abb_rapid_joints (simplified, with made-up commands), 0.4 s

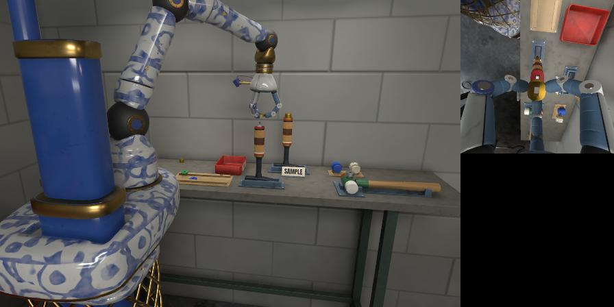R joints 38 20 -14 92 7 71 -28, 366 -335 255, 0 5 -100, 90 -43 -2, 27, tips 0 -23 132, 19 10 133, -18 10 132. Torso joints 526. Base. Camera -684 -406 431, 95 16 -28, 17 -99 -1
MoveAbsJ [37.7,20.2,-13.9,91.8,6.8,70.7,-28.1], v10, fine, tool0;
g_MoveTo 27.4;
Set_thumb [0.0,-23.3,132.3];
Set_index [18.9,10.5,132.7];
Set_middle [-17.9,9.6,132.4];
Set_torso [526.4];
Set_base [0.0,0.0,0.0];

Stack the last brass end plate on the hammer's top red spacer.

MoveAbsJ [37.7,20.5,-13.9,92.5,6.9,69.6,-28.2], v20, fine, tool0;
g_MoveTo 12.7;
Set_thumb [0.0,-20.4,130.8];
Set_index [15.7,7.3,130.6];
Set_middle [-15.6,8.9,130.9];
Set_base [-0.1,0.0,0.0];
